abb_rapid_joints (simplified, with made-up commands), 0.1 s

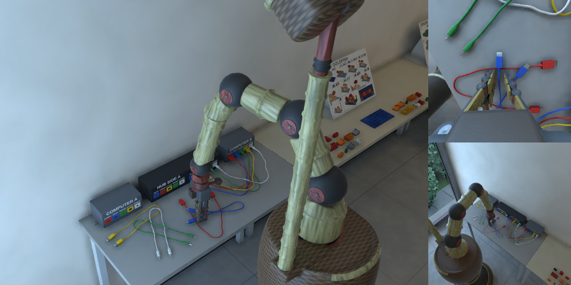R joints -17 33 43 88 0 14 -67, 512 145 23, 0 0 -100, 99 -11 0, 23. Torso joints 344. Base. Camera -592 879 1423, 65 -46 -61, -57 -82 3
MoveAbsJ [-16.7,33.5,43.4,88.3,0.0,14.2,-66.6], v10, fine, tool0;
g_MoveTo 23.0;
Set_torso [344.4];
Set_base [0.0,0.0,0.0];

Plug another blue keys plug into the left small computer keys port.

MoveAbsJ [-16.7,33.5,43.4,88.3,0.1,14.2,-66.8], v10, fine, tool0;
